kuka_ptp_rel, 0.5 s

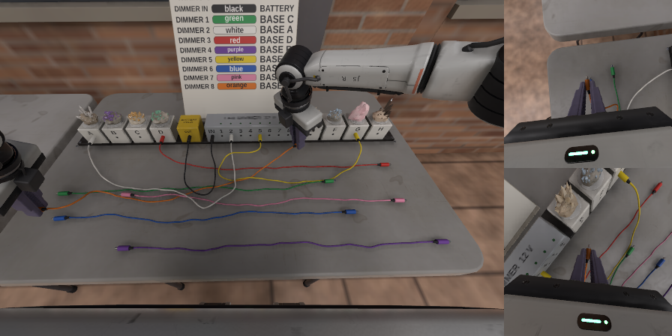R joints 96 17 -108 75 -96 82 118, 574 -142 71, 17 -23 -96, -85 -53 -2, 11. L joints 92 86 -100 121 -114 96 129, 346 498 88, 1 41 -91, 100 5 3, 11. Torso joints 283. Base. Head 0 53. Camera 145 0 504, 61 0 -80, 0 -100 0

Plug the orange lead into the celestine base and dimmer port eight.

R: PTP_REL {A1 3.09, A2 7.78, A3 -0.29, A4 9.71, A5 -0.94, A6 -3.38, A7 -8.12}
R: GRIP(0.0)
L: PTP_REL {A1 2.83, A2 -16.05, A3 -2.95, A4 0.97, A5 0.97, A6 -4.20, A7 2.39}
L: GRIP(0.0)
SET_torso({t1 1.4})
